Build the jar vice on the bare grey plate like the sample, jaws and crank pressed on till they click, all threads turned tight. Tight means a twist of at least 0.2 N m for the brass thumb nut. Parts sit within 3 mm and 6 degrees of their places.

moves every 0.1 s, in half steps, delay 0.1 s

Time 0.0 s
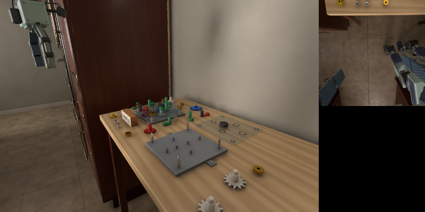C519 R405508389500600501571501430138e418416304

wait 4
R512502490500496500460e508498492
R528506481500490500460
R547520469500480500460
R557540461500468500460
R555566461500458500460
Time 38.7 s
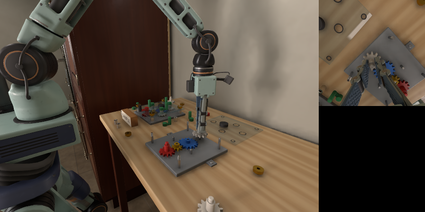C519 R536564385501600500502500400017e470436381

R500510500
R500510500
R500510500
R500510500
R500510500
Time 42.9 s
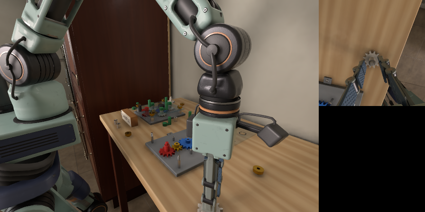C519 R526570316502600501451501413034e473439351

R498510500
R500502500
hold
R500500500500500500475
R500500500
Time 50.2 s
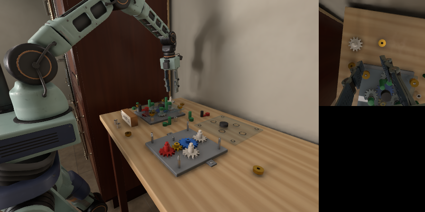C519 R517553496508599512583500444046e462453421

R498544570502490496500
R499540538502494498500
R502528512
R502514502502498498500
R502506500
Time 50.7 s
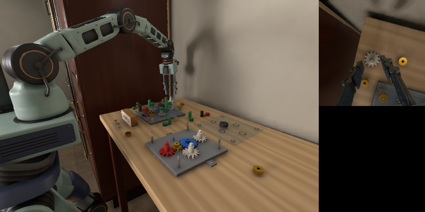C519 R516563512508599513587500451046e464470432

hold
hold
hold
hold
R498512502500500500488
R498524504
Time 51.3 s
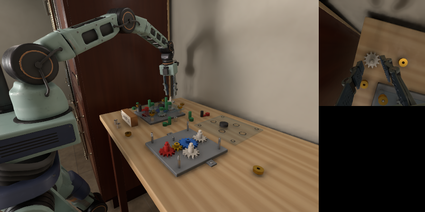C519 R516563512509599514587499451046e464470432

R498532504
R500530502
R500526500
R500520500
R500510500
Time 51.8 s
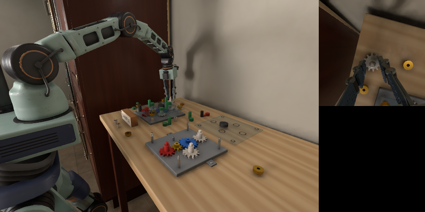C519 R515571513509599514587499451034e464474433

hold
hold
R500500500500500500475
hold
hold
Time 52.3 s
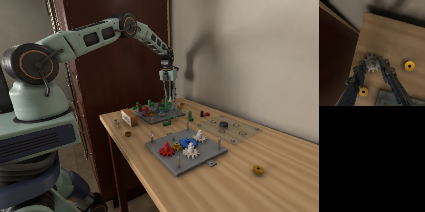C519 R515572513509599514587499451032e464474434

hold
hold
hold
hold
hold
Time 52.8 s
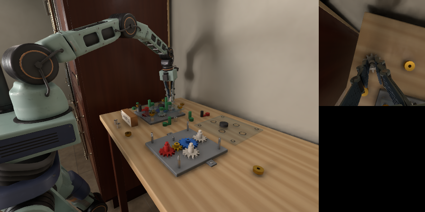C519 R515572513509599514587499451017e464474434

R500484500500502500500
R500464500
R500434500500506500500
R500414496500510500500
R499414476500512500500
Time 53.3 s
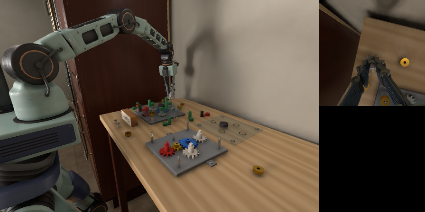C519 R516562513509599514585499448017e463470433

R497428450500514502500
R498452416498516502500
R499472390498520502500
R495488378498522502500
R495496374498524502500
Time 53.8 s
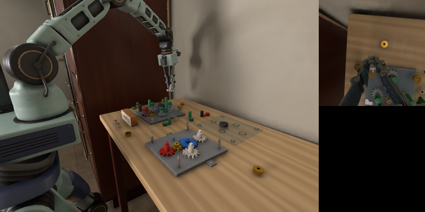C519 R515548492511599512576500435017e459449421

R495500376498526502500
R495500378498526502500
R493500376498526502500
R493500376498528502500
R495500376498528500500
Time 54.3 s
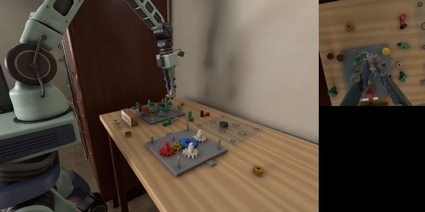C519 R514547458513599509558500419017e452432403

R495500378498528500500
R495500378498526500500
R495500378498526502500
R495500378500524502500
R495500378500524500500
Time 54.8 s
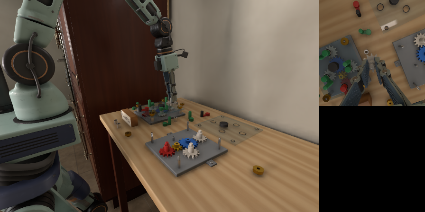C519 R513548425515599506536500407017e444423389

R495500378498524500500
R495504378498522500500
R495520388500518500500
R496536400500516498500
R498552430498514498500
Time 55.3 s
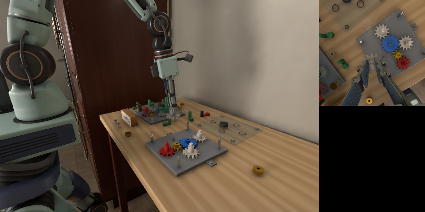C519 R512550392516599504517501401017e440419377

R499560466498510500500
R500552490498506500500
R500534500
R498514502
hold
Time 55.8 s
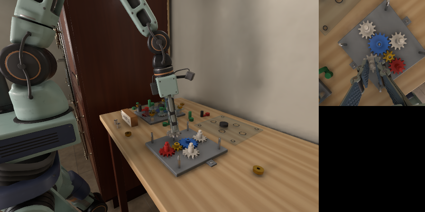C519 R511563385517599502510500401017e448423378

R500500500
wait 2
R500502500
R500504500
R500508500
R500510500
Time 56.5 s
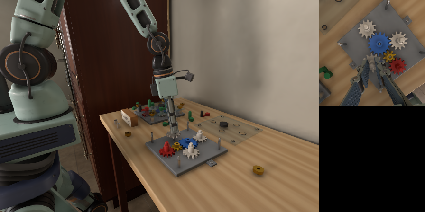C519 R511564385517599502510500401017e449423378

R500510500
R500510500
R500510500
R500512500502500500500
R500512500
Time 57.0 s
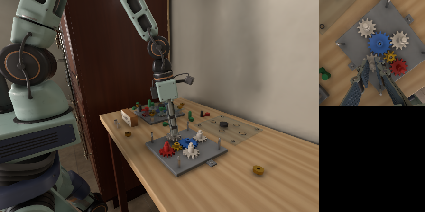C519 R511566385517599502510500401017e452424379

R500510500
R500510500
R502510500
hold
hold
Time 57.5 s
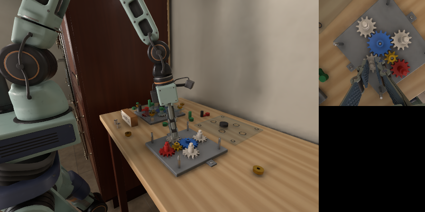C519 R511569385517599502510501401017e454426378

R500502500500500500512
hold
hold
hold
hold
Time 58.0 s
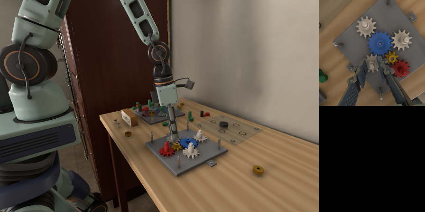C519 R511570385516599502510501401029e455426378

hold
R500486500
R500470502500498500517
R502456508498490500500
R504452520496478502500
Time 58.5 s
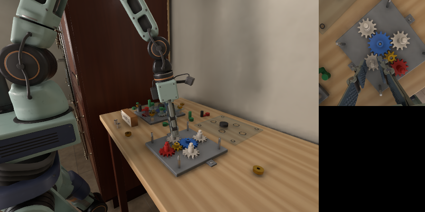C519 R511565385516599502512500401033e452424378

R507464550492454504500
R510482578490434506500
R512496592488420508500
R512500592490414508500
R510500588492412508500
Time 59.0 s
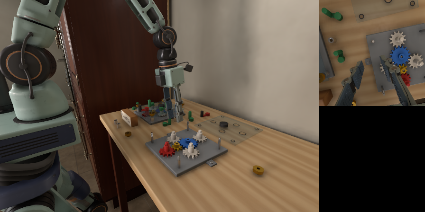C519 R514559403511599501563494422046e450424381

R510500586494412508500
R512502592494412508500
R512504594496414508500
R510510584498430506500
R508518568500446504500
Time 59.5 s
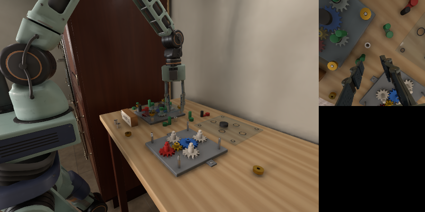C519 R516559428503600500600497493046e460431387

R505524540500468502500
R504522516502484502500
R500512504502494500500
R500504498
hold
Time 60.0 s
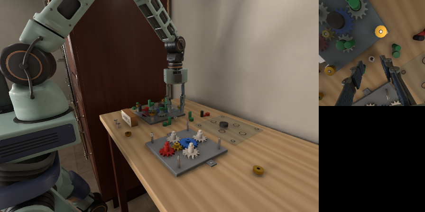C519 R517564435501600500599499515046e467437391

hold
hold
hold
R500514500500500500488
R500528502
R498538502
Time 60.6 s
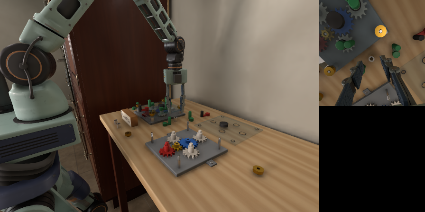C519 R517565435501600500599499515044e467437391

R498540500
R500532500
R500522500
R500510500
hold
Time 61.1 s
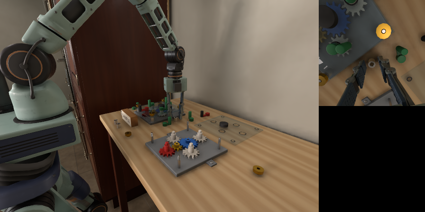C519 R517574435501600500599499515034e471441394

hold
R500500500500500500475
hold
hold
hold
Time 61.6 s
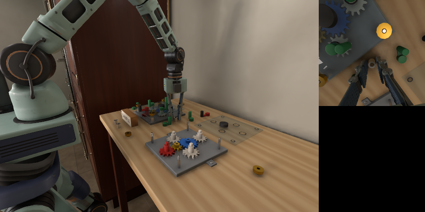C519 R517574435501600500599499515019e471442394

hold
hold
hold
hold
R500486500
R500466500500502500500
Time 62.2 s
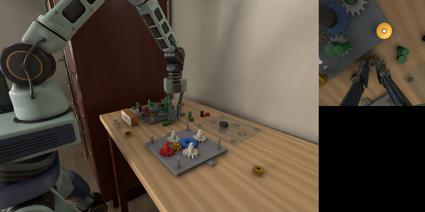C519 R517574435501600500599499515017e471442394

R502442496500508500500
R506428486500512500500
R519434456500518500500
R534450427500522502500
R544470405500526502500
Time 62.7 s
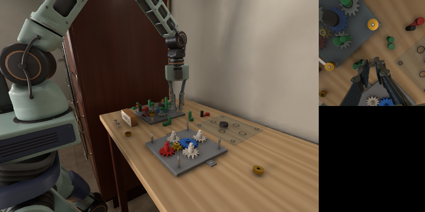C519 R520558429502600500600498504017e464434389

R551486393500530500500
R551496389500532500500
R551500389500532500500
R551502391500532500500
R551502391500532500500
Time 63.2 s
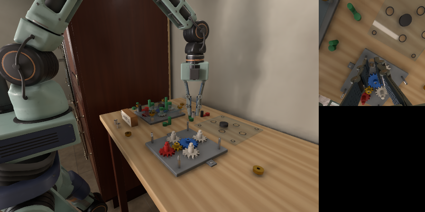C519 R534555400501600501597499475017e466433377

R549500393500530500500
R546500395498526500500
R540502411498518498500
R532506431498512500500
R519512460500508500500
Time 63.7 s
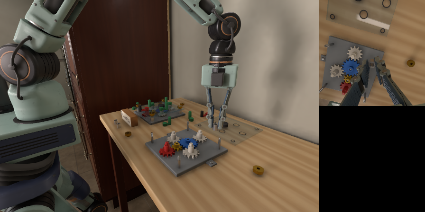C519 R546556373501600501588500453017e472437367

R508518484
R502512496
R500504500498500498500
hold
hold
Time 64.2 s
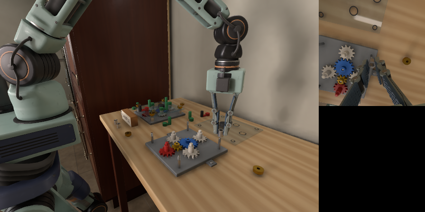C519 R548558369501600500587499451017e475439365

hold
R500504502
R500506504
R500508504
R500510502
R500512500
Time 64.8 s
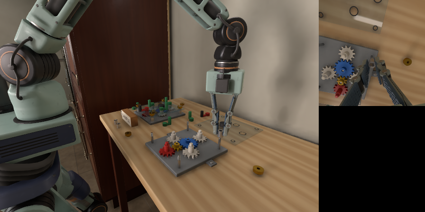C519 R548559370501600500587499451017e475440365

R500512500
R500512500
R500510500
R500510500
R500510500
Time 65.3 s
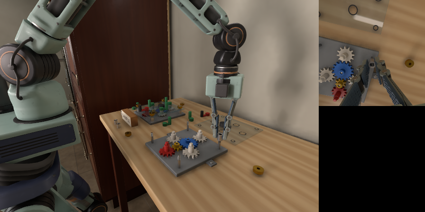C519 R548563370501600500587499451017e476441365

R500512500
R500512500
R500512500
R500510500
R500510500
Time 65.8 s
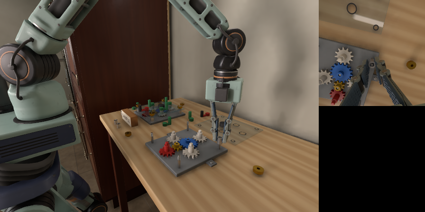C519 R548566370501600500587499451017e478443366

R500510500
R500512500
R500512500
R500512500
R500510500
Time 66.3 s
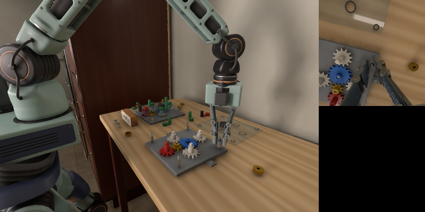C519 R548569370501600500587499451017e479444366

R500510500
R500510500
hold
R500502500
hold
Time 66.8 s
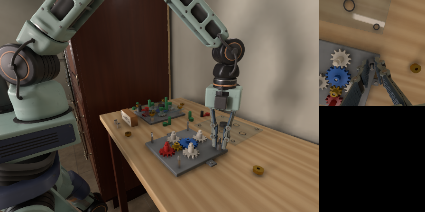C519 R548571370501600500587499451017e480445366

hold
R500502500500500500513
hold
hold
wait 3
R500484500500500500516
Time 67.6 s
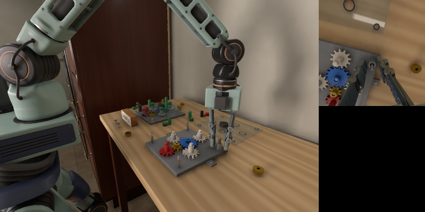C519 R548571370501600500587499451030e480445366

R498464502
R484444510
R464436519500498500500
R433446536
R407466552498496502500
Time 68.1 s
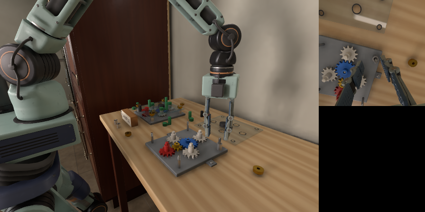C519 R544561372502600500587499451046e473438366

R393484562
R388494563498496502500
R389500561498496502500
R391500559498496504500
R391500561500494504500
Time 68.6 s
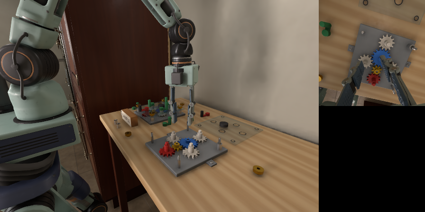C519 R516556388502600498589498454046e454425373

R393500560500494502500
R405500552498496502500
R421500544
R443500541500498504500
R461500543
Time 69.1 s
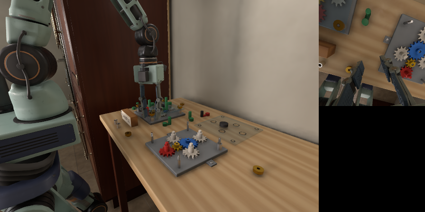C519 R489556402501600497591498458046e439419377

R463500555500496502500
R456500565
R447500557500496502500
R437502541
R415502532500498502500
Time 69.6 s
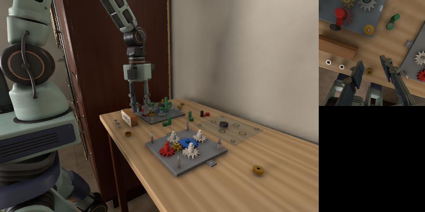C519 R476556417500600496592499461046e436419381

R395506530
R401520522500498500500
R424530510500498500500
R456532505500498502500
R482528502
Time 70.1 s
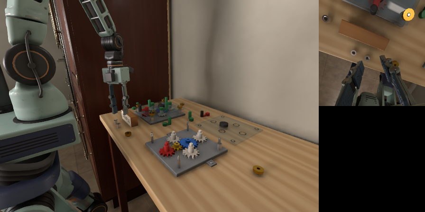C519 R452560423500600495593498462046e428417383

R496518500
hold
hold
hold
hold
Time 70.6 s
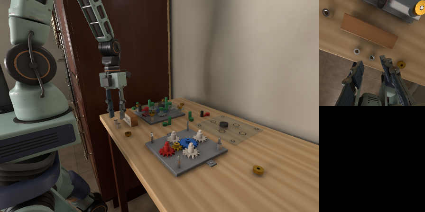C519 R450564423499600496593499463046e431418386

R502514500500500500488
R502528500
R500538500
R500538500
R500532498
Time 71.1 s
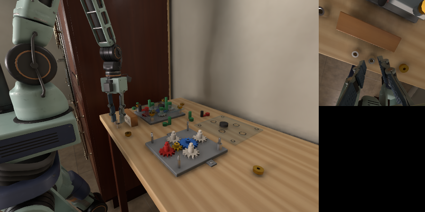C519 R450570423499600495593499463034e435421391

R500522500
R500512500
hold
hold
R498500498500500500476
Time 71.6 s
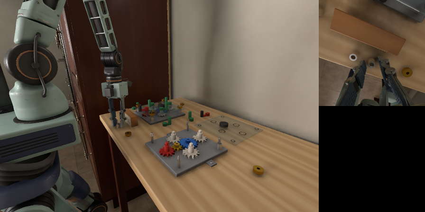C519 R450574423499600496593499463034e439423396

hold
R500500500
hold
hold
hold
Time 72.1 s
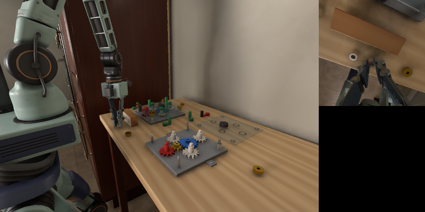C519 R450575423499600496593499463017e438423396

hold
hold
R500482500
R502462500500504500500
R508440498500510500500
R520428494500514500500
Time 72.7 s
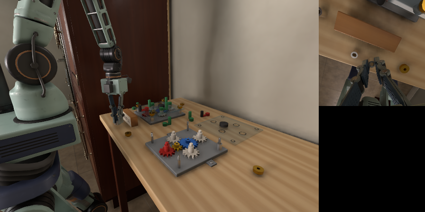C519 R450569423499600496592499461017e436421392

R550434481500520500500
R583454466500526500500
R603474448500532502500
R608488435500536500500
R600498422500538498500
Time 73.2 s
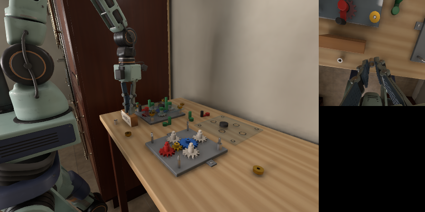C519 R470556414497600497580501440017e430417380

R590500418500538498500
R574500418500534498500
R556502419498532498500
R540502411498532498500
R530500397498534500500
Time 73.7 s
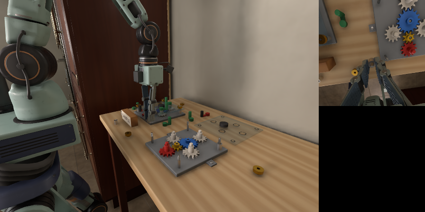C519 R490556392497600499556501417017e439419375

R520500400498532500500
R514500412498528500500
R516500432498522500500
R525500443498518500500
R548500433498520500500
